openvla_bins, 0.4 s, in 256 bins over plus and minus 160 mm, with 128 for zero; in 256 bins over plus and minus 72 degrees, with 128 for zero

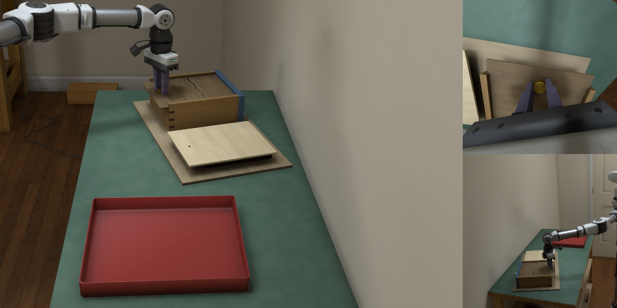R -216 -202 1939, -5 88 47, -69 -37 62, 23. Base. Camera 865, 4 -88 -48

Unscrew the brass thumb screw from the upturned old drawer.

128 128 128 133 48 84 0 128 128 128
